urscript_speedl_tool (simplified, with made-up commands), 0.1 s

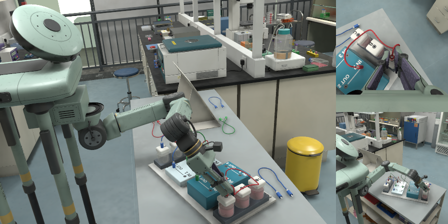R 130 618 779, 58 78 -23, -37 1 -93, 11. Base. Camera 750, -3 41 91, 100 8 0

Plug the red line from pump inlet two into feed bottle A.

speedl(in_tool([-0.012, 0.000, 0.010, 0.00, 0.00, 0.00]), a=5)
rq_move(243)
set_base([0.000, 0.000, 0.00])
